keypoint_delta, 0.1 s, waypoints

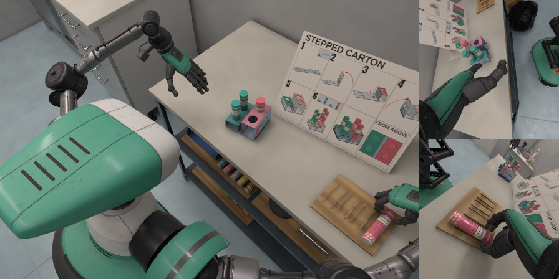R 410 841 297, -2 100 -2, -67 0 75, 35, tips 15 22 124, 24 72 125, 6 72 126, -10 40 66, -22 38 59. L -190 716 736, -31 94 10, -90 -33 28, 62, tips 90 -72 73, 27 -144 97, 4 -153 102, -18 -144 98, -39 -125 83. Base. Camera 878, -8 82 57, 99 10 0

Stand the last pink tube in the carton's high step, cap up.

R500509500499500500500501501t501499500i500500500m500501500r500500499l501500499 L500500501496498501504501498t500500501i500500499m500500500r500500500l500500500 B500500500
